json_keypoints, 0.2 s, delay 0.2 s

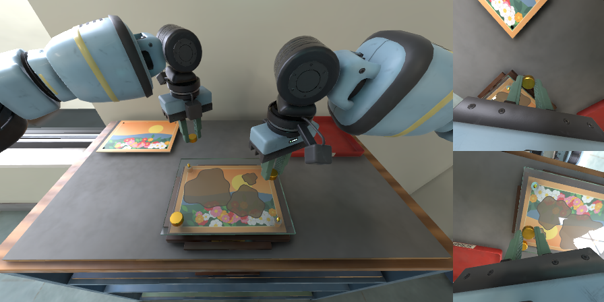R 448 -102 114, 0 -1 -100, -42 91 -1, 25. L 576 95 113, 0 3 -100, 57 -82 -2, 25. Base. Head 0 44. Camera 220 0 396, 72 0 -69, 0 -100 0
{"right": {"points": [448.4, -101.1, 234.4, 457.5, -122.4, 114.5, 438.7, -81.8, 114.2]}, "left": {"points": [575.7, 91.9, 233.1, 588.3, 76.5, 112.7, 562.7, 113.4, 113.7]}, "base": [0.0, 0.0, 0.000], "head": [-0.001, 0.768]}

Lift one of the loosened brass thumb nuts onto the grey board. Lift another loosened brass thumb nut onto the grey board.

{"right": {"points": [509.9, -97.7, 233.1, 505.9, -115.9, 113.2, 514.3, -81.7, 113.0]}, "left": {"points": [624.8, 87.8, 229.3, 622.2, 73.1, 109.0, 627.1, 107.6, 109.7]}, "base": [-0.2, 0.1, 0.000], "head": [-0.003, 0.768]}
